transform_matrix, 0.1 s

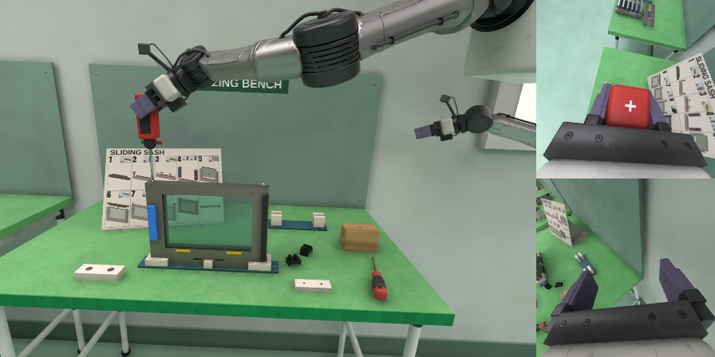R 329 -116 366, 85 40 -34, 42 -91 0, 94. L 446 829 427, 39 71 -58, 88 -48 0, 42. Base. Camera -320 907 455, 84 -48 -26, -49 -87 4
right matrix: 0.309 0.422 0.852 0.329 0.145 -0.907 0.397 -0.116 0.940 0.001 -0.341 0.366; gripper: 0.094
left matrix: 0.279 0.876 0.394 0.446 0.508 -0.482 0.714 0.829 0.815 0.001 -0.579 0.427; gripper: 0.042
base: 0.000 0.000 0.000

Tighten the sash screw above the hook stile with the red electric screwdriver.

right matrix: 0.309 0.422 0.852 0.329 0.145 -0.906 0.397 -0.116 0.940 0.001 -0.341 0.366
left matrix: 0.279 0.876 0.394 0.446 0.508 -0.482 0.714 0.829 0.815 0.001 -0.579 0.429; gripper: 0.031
